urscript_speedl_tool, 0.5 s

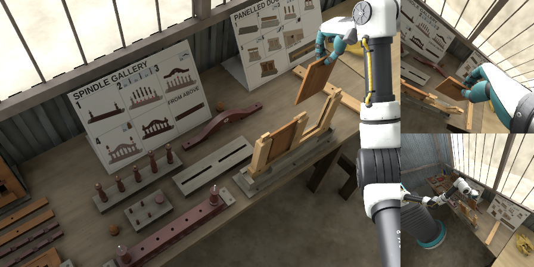R 313 632 678, -2 100 1, -57 -2 82, 2, tips 15 37 125, 23 54 126, 6 54 125, -10 43 56, -22 42 51. Base. Camera 1051, 0 82 58, 100 0 0

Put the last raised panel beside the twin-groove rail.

speedl(in_tool([-0.034, -0.036, -0.012, 0.05, 0.00, 0.00]), a=5)
rq_move(255)
set_thumb([0.000, 0.000, 0.000])
set_index([0.000, 0.000, 0.000])
set_middle([0.000, 0.000, 0.000])
set_ring([0.000, 0.000, 0.000])
set_little([0.000, 0.000, 0.000])
set_base([0.000, 0.000, 0.000])
